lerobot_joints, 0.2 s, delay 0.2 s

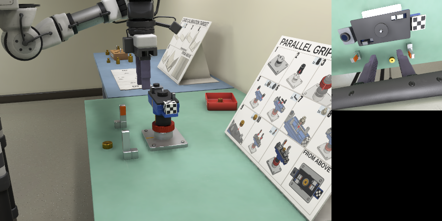R joints -5 105 79 113 71 94 78, 492 -354 164, 0 0 -100, -14 -99 0, 42. Torso joints 567. Base. Camera 178 -1156 367, 40 86 -31, 90 -43 -2
{"j1.pos": -4.6, "j2.pos": 105.5, "j3.pos": 78.5, "j4.pos": 113.1, "j5.pos": 71.4, "j6.pos": 94.3, "j7.pos": 77.6, "grip.pos": 38, "t1.pos": 566.9, "forward.pos": 0.0, "left.pos": 0.0, "turn_left.pos": 0.0}

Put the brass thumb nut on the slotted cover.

{"j1.pos": -1.5, "j2.pos": 104.7, "j3.pos": 82.3, "j4.pos": 124.4, "j5.pos": 73.1, "j6.pos": 88.2, "j7.pos": 60.1, "grip.pos": 38, "t1.pos": 566.9, "forward.pos": 0.1, "left.pos": 0.0, "turn_left.pos": 0.0}
